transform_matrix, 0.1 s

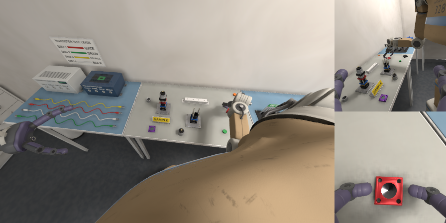R 253 -655 17, 17 -46 -87, -94 -35 0, 48, tips 0 -33 130, 0 32 131. L 376 159 332, -23 -97 -7, -96 23 -12, 126, tips 0 75 146, 0 -74 147. Base. Camera 78 -37 646, 50 -29 -81, -50 -87 0
right matrix: 0.306 -0.936 0.174 0.253 -0.812 -0.352 -0.465 -0.655 0.496 0.000 -0.868 0.017; gripper: 0.048; thumb: 0.000 -0.033 0.130; index: 0.000 0.032 0.131
left matrix: -0.132 -0.965 -0.228 0.376 -0.040 0.235 -0.971 0.159 0.990 -0.119 -0.070 0.332; gripper: 0.126; thumb: 0.000 0.075 0.146; index: 0.000 -0.074 0.147
base: 0.000 0.000 0.000

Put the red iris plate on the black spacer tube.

right matrix: 0.305 -0.936 0.175 0.253 -0.811 -0.352 -0.466 -0.655 0.498 0.000 -0.867 0.016; gripper: 0.049; index: 0.000 0.033 0.130
